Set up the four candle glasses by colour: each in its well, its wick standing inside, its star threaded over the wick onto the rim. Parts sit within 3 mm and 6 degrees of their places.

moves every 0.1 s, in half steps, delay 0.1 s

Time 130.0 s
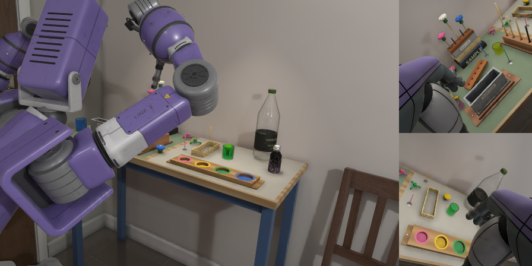C516 R480529487500600500574500567096t515488623i521606624m504606625r487607622e500521420 L376544550500600500426500433096t515512623i521394624m504394625r487393622e320557518

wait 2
L500502500
R500502500e501498498 Le492494493
Re502494497 Le486490487
Re505492496 Le484484484
Re505490496 Le482484483
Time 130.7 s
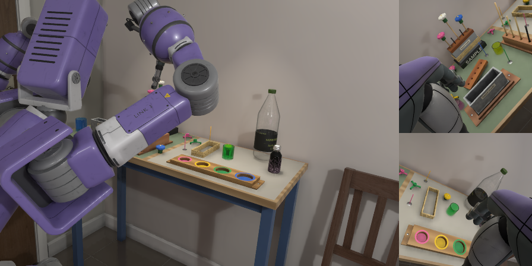C516 R480529487500600500574500567096t515488623i521606624m504606625r487607622e500521419 L376544550500600500426500433096t515512623i521394624m504394625r487393622e318556517

Re504490493 Le480480479
Re504488493 Le478478478
R502502501e505486491 Le477474475
Re505484491 L500500500e476472474
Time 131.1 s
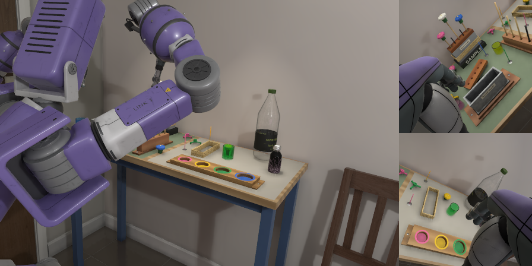C516 R480529487500600500574500567096t515488623i521606624m504606625r487607622e501519418 L376545550500600500426500433096t515512623i521394624m504394625r487393622e314552513

Re505484491 Le477470472
Re504482489 Le475466471
Re504482489 Le477464472
Re504480489 Le478462474
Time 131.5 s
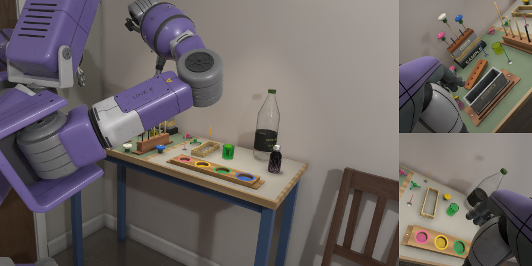C516 R480529487500600500574500567096t515488623i521606624m504606625r487607622e502515416 L376545550500600500426500433096t515512623i521394624m504394625r487393622e309546508

Re504478489 Le478460474
Re503478488 Le477458475
Re502478489 Le481460477
Re502478489 Le484462479
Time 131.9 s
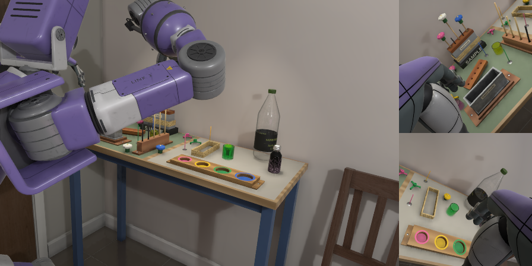C516 R480529487500600500574500567096t515488623i521606624m504606625r487607622e502511414 L376545550500600500426500433096t515512623i521394624m504394625r487393622e305538503

Re502482492 Le487468483
Re502480492 Le487464483
Re502476489 Le485460482
Re502476489 Le487458483
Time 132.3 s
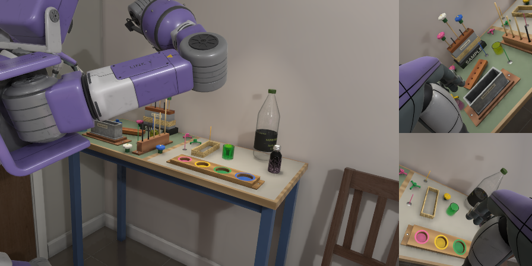C516 R480529487500600500574500567096t515488623i521606624m504606625r487607622e503506412 L376544550500600500426500433096t515512623i521394624m504394625r487393622e302530499

Re501478491 Le487460486
Re501478491 Le489460487
Re500480493 Le490460489
Re500480493 Le492462490
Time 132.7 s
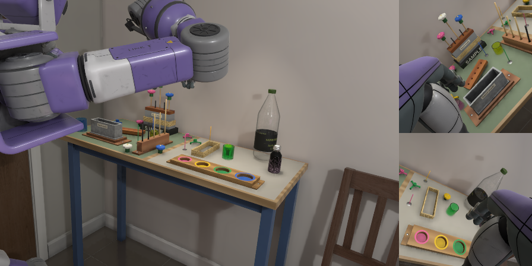C516 R480529487500600500574500567096t515488623i521606624m504606625r487607622e503501410 L376545550500600500426500433096t515512623i521394624m504394625r487393622e299522496

Re500482496 Le493468492
Re501480494 Le493466492
Re500476493 Le493460492
Re500480493 Le494464494
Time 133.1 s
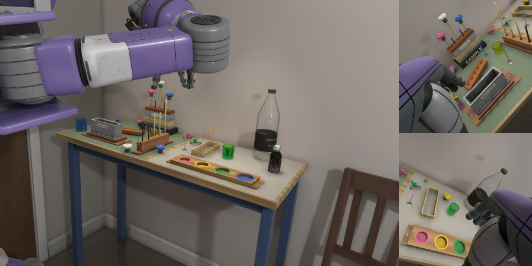C516 R480529487500600500574500567096t515488623i521606624m504606625r487607622e503497409 L376544550500600500426500433096t515512623i521394624m504394625r487393622e298514494

Re500482496 Le496470495
R498498499e499482495 L500498500e497470498
Re499478495 Le496464495
Re499482495 Le497468498
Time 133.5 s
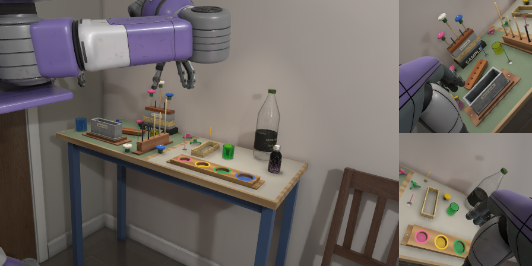C516 R480529487500600500574500567096t515488623i521606624m504606625r487607622e503493408 L376545550500600500426500433096t515512623i521394624m504394625r487393622e297508493

Re499488497 Le497476498
Re499488497 Le497480501
Re499490497 L500498500e498486499
Re499490497 Le500488500
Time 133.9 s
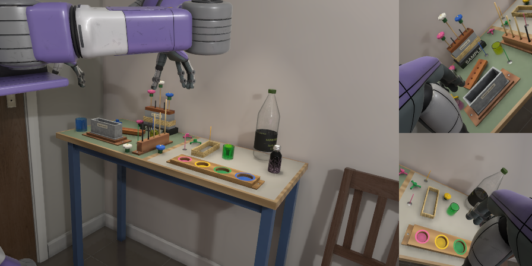C516 R480530487500600500574500567096t515488623i521606624m504606625r487607622e502490407 L376545550500600500426500433096t515512623i521394624m504394625r487393622e296502492

R500498500e500496500 Le497494501
Re499494497 Le501494498
R500498500
hold
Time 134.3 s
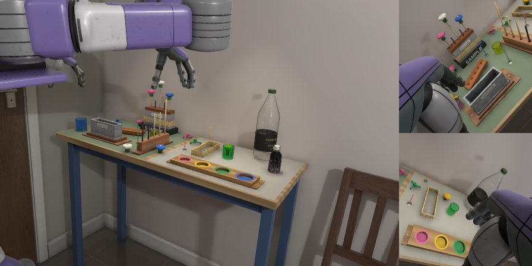C516 R480529487500600500574500567096t515488623i521606624m504606625r487607622e502489407 L376544550500600500426500433096t515512623i521394624m504394625r487393622e296500492

hold
hold
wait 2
L500502500
L501506503500502500500e501508503
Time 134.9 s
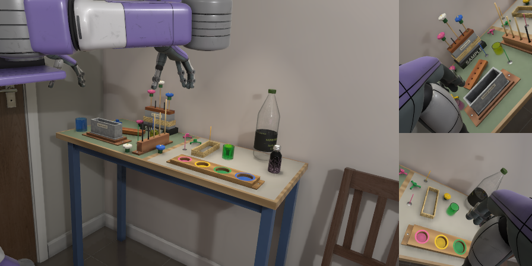C516 R480529487500600500574500567096t515488623i521606624m504606625r487607622e502489407 L376544550500600500426500433096t515512623i521394624m504394625r487393622e296500492

L502510504498504499500e505518503
L506516506498504499500e506526506
L509520505499506497500e509530508
L513524505499508497500e511536509
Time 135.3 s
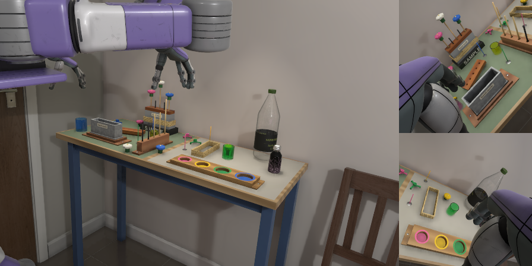C516 R480529487500600500574500567096t515488623i521606624m504606625r487607622e502489407 L377547550500600499424500434096t515512623i521394624m504394625r487393622e297504493

L518528506498510499500e514538513
L522530506498512499500e519536518
L526530506500514500500e519536518
L531526506501516498500e522540518
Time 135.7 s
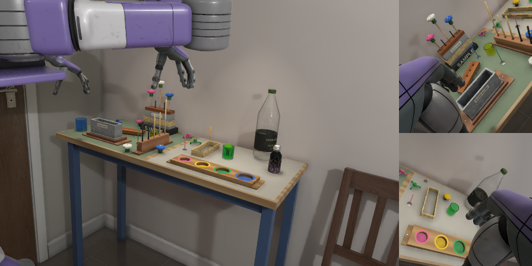C516 R480529487500600500574500567096t515488623i521606624m504606625r487607622e502489407 L380552551501600498420500439096t515512623i521394624m504394625r487393622e299510496

L530524504500516500500e522536518
L530520504502514501500e523524520
L527516504502514501500e519522516
L526512503502512501500e519518516
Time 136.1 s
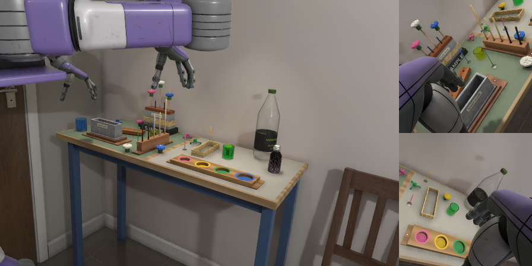C516 R480529487500600500574500567096t515488623i521606624m504606625r487607622e502489407 L386557552501600498414500449096t515512623i521394624m504394625r487393622e304517500

L520510502502510501500e513514510
L513506501502506501500e509508508
hold
hold
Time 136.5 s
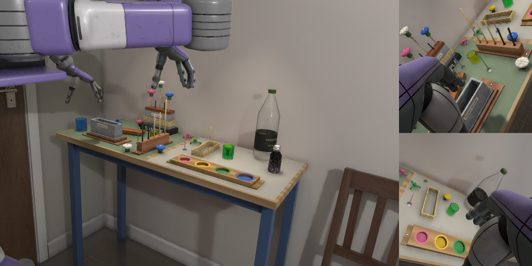C516 R480529487500600500574500567096t515488623i521606624m504606625r487607622e502489407 L391559553500600500411500455096t515512623i521394624m504394625r487393622e308520502

hold
L500500500 B502502503
B509507511
B519516523
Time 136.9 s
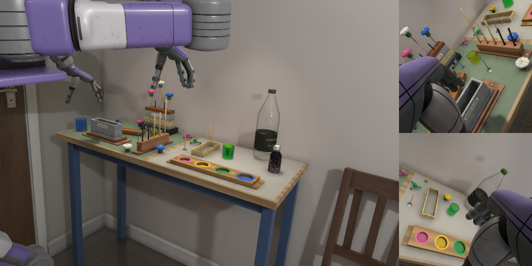C516 R479529489500600500573500568096t515488623i521606624m504606625r487607622e502489409 L389559554500600500411500454096t515512623i521394624m504394625r487393622e307520503

B529525536
B536531544
B538533548
B537532547
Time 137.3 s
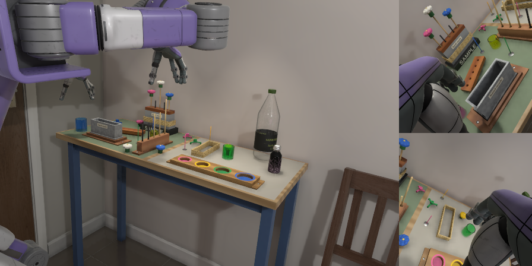C516 R472529514500600500566500575096t515488623i521606624m504606625r487607622e503489431 L376560570500600500416500446096t515512623i521394624m504394625r487393622e300520509

B533529542
B526522532
B516513520
hold
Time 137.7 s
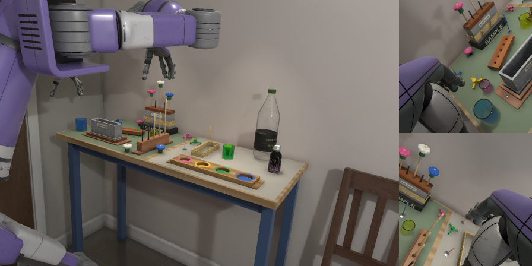C516 R461529540500600500557500582096t515488623i521606624m504606625r487607622e501489464 L360560585500600499423500437096t515512623i521394624m504394625r487393622e290520517

hold
hold
hold
hold
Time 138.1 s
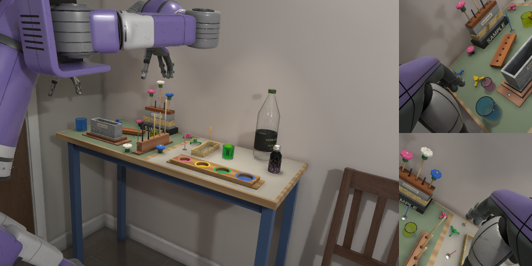C516 R461529540500600500557500582096t515488623i521606624m504606625r487607622e500489467 L359559584500600500423500436096t515512623i521394624m504394625r487393622e289520517

hold
hold
R498516520t500501501i500499501m500498500r500498500 L521506480t500499500i500501500m500502500r500502500
R494534545t500507501i500493501m500493500r500493500 L544516461500502500500t500493501i500507501m500507500r500507500
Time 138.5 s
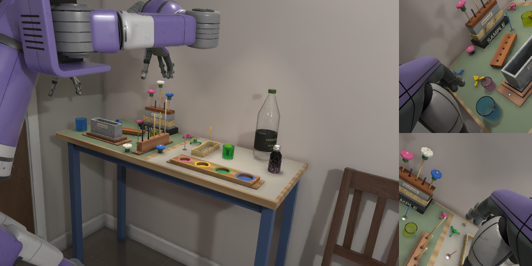C516 R461529541500600500557500582096t515488623i521606624m504606625r487607622e500489467 L359559584500600500423500436096t515512623i521394624m504394625r487393622e289520517

R491552567t500511501i500488501m500488500r500488500 L566524443t500489501i500512501m500512500r500512500
R492556574t500515501i500486501m500488500r500488500 L576528438500504500500t500485501i500514501m500512500r500512500
R493560568t500513500i500488500m500488500r500488500 L578530441t500487500i500512500m500512500r500512500
R493556556t500512500i500489500m500488500r500488500 L571528454500504500500t500488500i500511500m500512500r500512500
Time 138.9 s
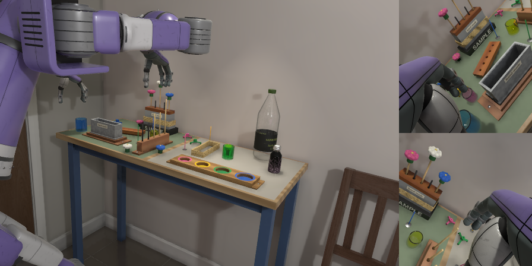C516 R459539554500600499557500582075t515502625i521591626m504593625r488593622e495493475 L373565573500600500422499438074t515498625i521409626m504407625r488407622e290519519

R493554547503498499500t500506500i500491500m500488500r500489500 L563528467501504498500t500488500i500511500m500512500r500512500e522458550
R495548536t500505500i500496500m500495500r500495500 L547526491t500495500i500505500m500506500r500506500e524490537
R498542527t500501500i500500499m500500499r500497500 L535526511499502497500t500497500i500505500m500505500r500505500e528544519
R498538524500500500500t500511499i500495499m500498499 L531526518498504499500t500497500m500504500r500503500
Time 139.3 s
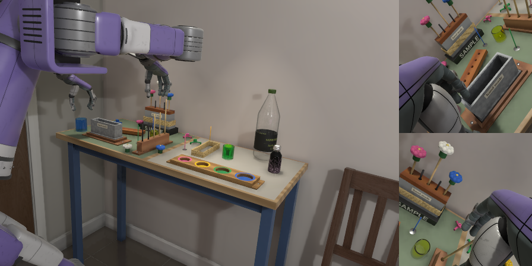C516 R458550563500600500556500583055t515511624i521581626m504581625r488581622e490499481 L384570568500600501421500439051t515486624i521420626m504419625r488419622e294513527

R498538524t500502500i500498500m500498500 L533526519t500496500i500503500m500501500r500503500
R497550529t500507499i500495500m500497500 L529528542500504500500t500499500i500501500m500501500
R496572535t500497500i500501500m500499500 L520534572500504500500t500494499i500504499m500503499
R494590538 L510534598500504500500t499500500i500500499m500501500
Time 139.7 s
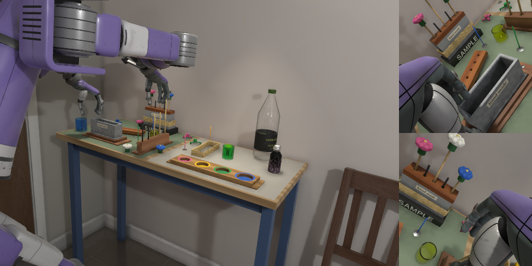C516 R458560568500600500556500583045t515518624i521577625m504579625r488580622e486504484 L390576575500600499419500441046t515483624i521423626m504422625r488422622e301527530

R495596536m500500501 L503532606501504498500t500501500i500499500
R497588529 L499526597503504499500
R498566520 L496518574
R499540509 L496510546
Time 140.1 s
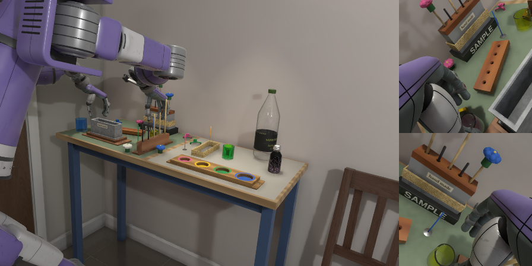C516 R457578575500600499556501583050t515514624i521579625m504579626r488580622e478513489 L391582595500600500417500444045t515483624i521423625m504423625r488423622e313534535

R498516503502498501500 L499504518
hold
L500500500500500500500
hold
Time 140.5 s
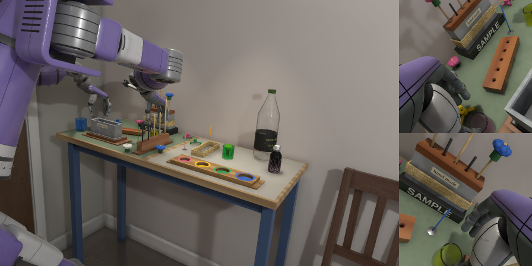C516 R457581576500600500556500583050t515514624i521579625m504579626r488580622e476516489 L391583599500600500417500444045t515483624i521423625m504423625r488423622e316536537

hold
R500504500 L500504500
R500524500 L499524502
R500544500 L499544502
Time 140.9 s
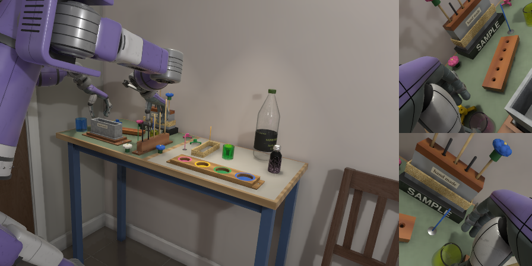C516 R457582576500600500556500583050t515514624i521579625m504579626r488580622e476516489 L391584599500600500417500444045t515483624i521423625m504423625r488423622e316536537

R500552500 L499552502
R500544500 L499544502
R500534500 L498534499
R502520501 L501520498
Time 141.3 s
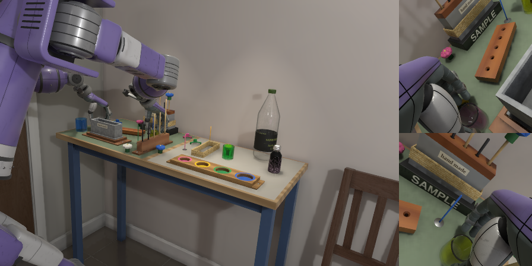C516 R456592576500600500555500583050t515514624i521579625m504579626r488580622e473521489 L391593600500600500417500444045t515483624i521423625m504423625r488423622e318539535

R500510500 L500510500
hold
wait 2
R500502500t500505500i500495500m500494499r500495500 L500500500t500495500i500505500m500505500r500505500
L500502500
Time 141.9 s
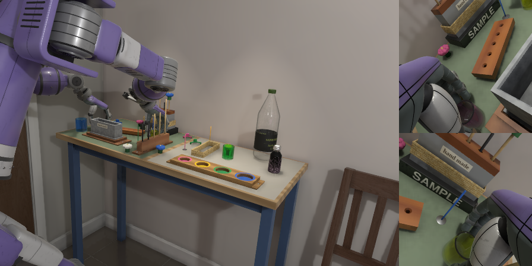C516 R457594576500600500556500583050t515514624i521579625m504579626r488580622e472522489 L391595600500600500417500444045t515483624i521423625m504423625r488423622e319540535

Rt500505500i500495500m500495500r500495500 Lt500495500i500505500m500505500r500505500
Rt500504500i500496500m500496500r500495500 Lt500496500i500505500m500505500r500505500
Rt500503500i500496500m500496500r500495500 Lt500496500i500505500m500505500r500505500
Rt500503500i500496500m500495500r500495500 Lt500496500i500505500m500505500r500505500
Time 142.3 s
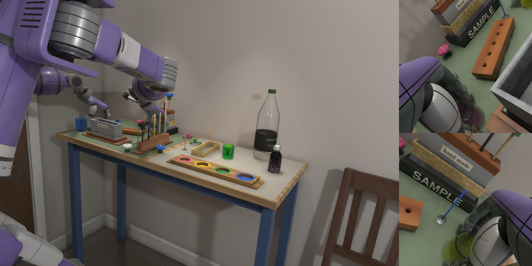C516 R457594576500600500556500583038t515520624i521573625m504572625r488574622e472522489 L391595600500600500417500444033t515478624i521430625m504430625r488429622e319540535

Rt500499500i500501500m500495500r500495500 Lt500501500i500500499m500505500r500505500
R500496500t500504500i500499500m500501500 L500496500t500496499i500502499m500501499r500505500
R501478498t500511498i500496499m500500499 L500476500t500489498i500505499m500501499
R503456499t501513498i500495499m500499499 L502448501t501484497i500508499m500502499
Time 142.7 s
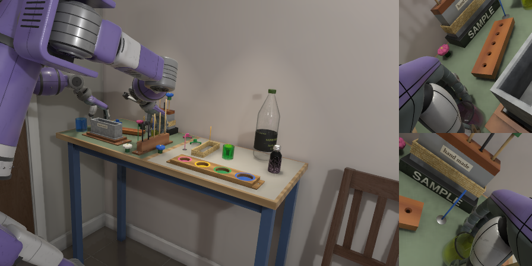C516 R457593576500600500555500583036t515520624i521572625m504570626r488567622e473522489 L391595599500600500417500444030t515477624i521432625m504433625r488436622e318540535

R502432501t500508498m500497499 L506424497t501486497m500504499
R500418500t501508499i500494499m500496499 L515410486500502500500t501487497i499510498m500506498r500501500
R501406498t501510498i499493499 L533408471500506500500t501487497
R505398496t501512498i499492499m500495499 L553410457500508500500r500501500
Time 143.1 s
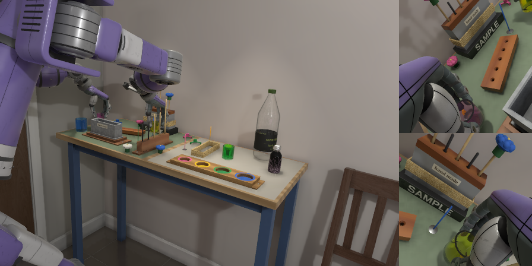C516 R457581576500600500556500583034t515522624i521572625m504571625r488567622e476516489 L392582598500600500417500444028t515475624i521432626m504432626r488438622e316536537

R505396496t501513497 L565422448500510500500t501485496i500511497
R507396495i500492498 L573428443500510500500
R514398487500502500500t500515497i500489498m501493498r500497500 L578434437498510499500
R525406477 L579442435498510499500
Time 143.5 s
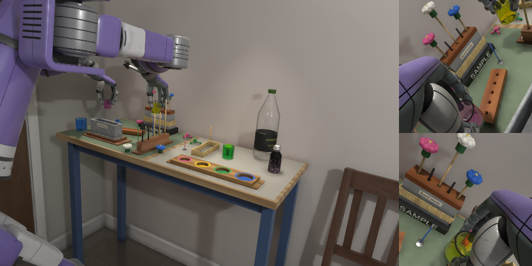C516 R458560575500600500556500583033t516523624i521571625m504570625r488567622e481504488 L405565588500600501414500450027t515475624i522433626m504433625r488439622e321534541

R539414465 L583450433500512500500
R551426453500502500500e549468457 L587458430500514500500
R564446442 L588466429500514500500
R570466436498504499500 L588474429500512500500
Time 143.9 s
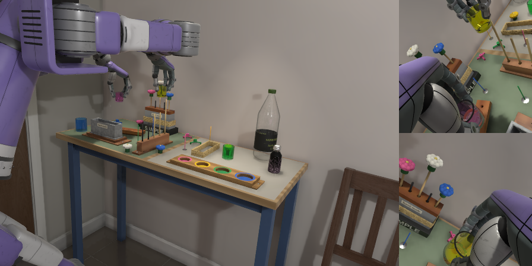C516 R465542568500600501557499582033t515522624i521570626m504570625r488564622e489495482 L421554574500600500410500457027t515475624i522433626m504433625r488439622e334535546

R577486431 L592484426498512499500
R575502430499502502500 L592492426498514499500
R578514430499504502500t501516496i499491497 L592504426500514500500
R574520432 L592510426500512500500
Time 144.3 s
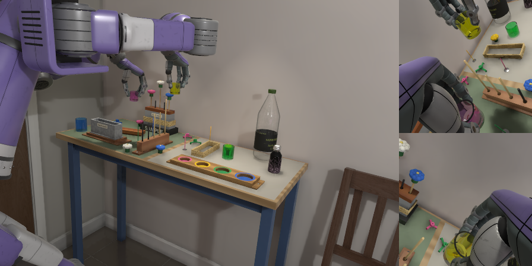C516 R480538554500600500558499581033t515522624i521570626m504570625r488564622e501494467 L440550559500600500406500465027t515475624i522433626m504433625r488439622e352537547

R574526432498504499500 L592520426500512500500
R573530434 L588528429500512500500
R573534434 L588536429501514498500
R572536433500504500500 L584542431501512498500
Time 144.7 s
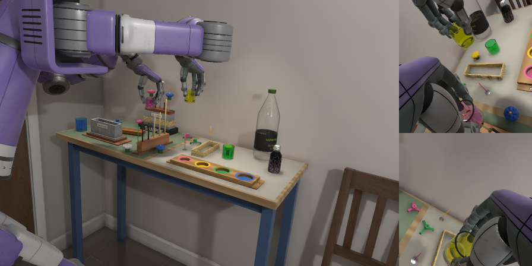C516 R495543540500600500560500580033t515522624i521570625m504570625r488564622e509497450 L458554544499600500404499474027t515475624i522433626m504433625r488439622e369540544

R572538433 L580552434500512500500
R573538434500504500500 L579560435498512499500
R573536434 L576566438499510497500e554514462
R571534435500504500500 L571570442501510498500
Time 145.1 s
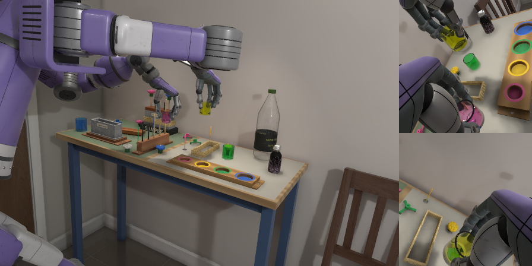C516 R510551527500600500562500578033t515522624i521570625m504570625r488564622e512501433 L476564530499600500402499483027t515475624i522433626m504433625r488439622e383544536

R571534435 L566576446501510498500
R571528435 L561580450501508498500
R560520445500502500500 L545574462500506500500
R544510461 L530556476498504499500e519504479
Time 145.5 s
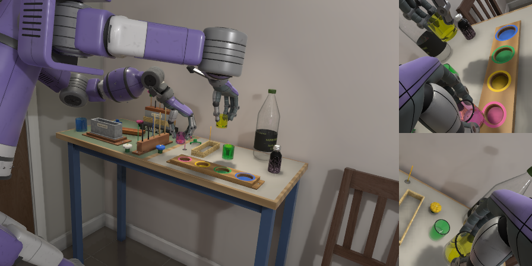C516 R524558513500600500563500577033t515522624i521570625m504570625r488564622e512502418 L490580518500600500401500489027t515475624i522433626m504433625r488439622e393547527

R524504479498502499500 L514532492e507498495
L504512500
hold
L498500499
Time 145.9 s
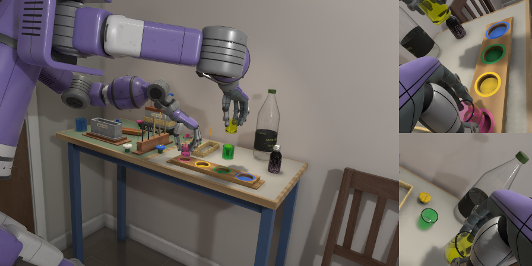C516 R530559507500600500564500577033t515522624i521570625m504570625r488564622e511502413 L494587515500600500400500491027t515475624i522433626m504433625r488439622e396547525

L498500499
L499512502
L499524502
L499528502
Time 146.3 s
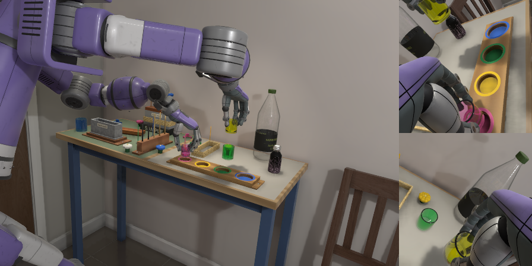C516 R530559507501600500564500577033t515522624i521570625m504570625r488564622e511502413 L493588515500600500400500491027t515475624i522433626m504433625r488439622e396547524

L498524499
L500518500
L500514500
hold
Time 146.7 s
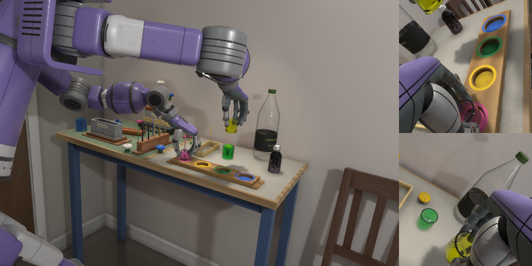C516 R530559507501600500564500577033t515522624i521570625m504570625r488564622e511502414 L493593515500600500400500491027t515475624i522433625m504433625r488439622e395549523

Rt502516497i500491499
hold
hold
L500502500t502488497i499508497m501504499
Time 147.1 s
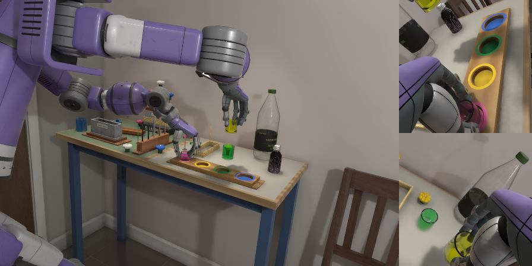C516 R530559507501600500564500577033t516522624i521571626m504570625r488564622e511502414 L493594515500600500400500491027t515475624i522433625m504433625r488439622e395549523

Lt500496499i500503499m500501499
L500502500t500501500i500499500m500499500r500499500
Lt500501500i500499500r500498500
Lt500501500i500498500m500498500r500497500
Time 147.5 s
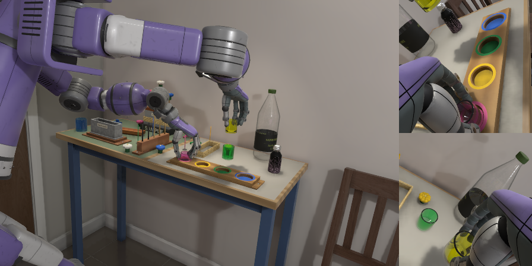C516 R530559507500600500564500577033t516522624i521571626m504570625r488564622e511502414 L493594515500600500400500491031t515477624i522432625m504432625r488438622e395549523

L500498500t500502500i500497500m500497500r500497500
L500482500t500505500i500494500m500494500r500493500
L500462500t500506500i500493500m500493500r500487500
L500440500
L500432500502500501500t500502500
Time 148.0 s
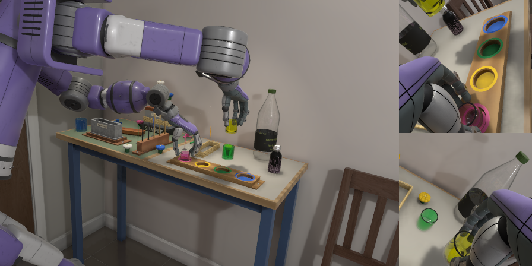C516 R530559507500600500564500577033t516522624i521571626m504570625r488564622e511502414 L493591515500600500400500491041t515482624i522426625m504426625r488429622e395548524

L500450500i499499500
L500480500
hold
hold
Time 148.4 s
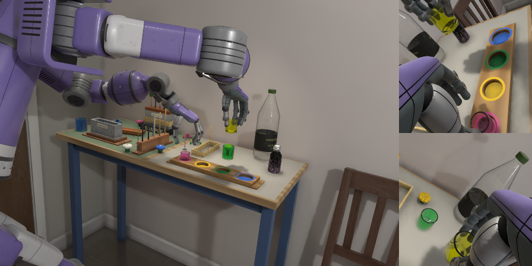C516 R530559507500600500564500577033t516522624i521571626m504570625r488564622e511502414 L493581515500600500400500491045t515484624i521423625m504423625r488423622e396545526

R487516499502496501500 L499498522500496500500t500497500i500502500m500503500r500503500
R471534497502490501500 L497496549500492500500t500491500i500508500m500508500r500509500
R458550496500486500500 L494492573500490500500t500488500i500512500m500512500r500512500
R454556496500484500500t500516497 L494490582500488500500t500489500i500512500m500511500r500511500e490480529
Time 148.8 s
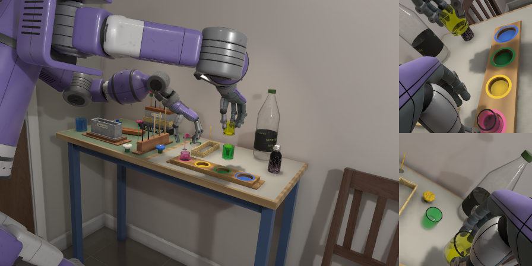C516 R528563507500600500562500579033t516522624i521571626m504570625r488564622e511503413 L493581520500600500401500488039t515480624i521426625m504427625r488427622e396545527

R451560497500482500500e499512502 L494488589500486500500t500497500i500502500m500501500r500505500
R449562496500482500500 L495490592500486500500i500501500m500501500r500502500
R448560498500482500500 L494490589500486500500t500501500i500501500r500501500
R450560494499484502500 L494490587501486498500t501494498i500505499m500504499
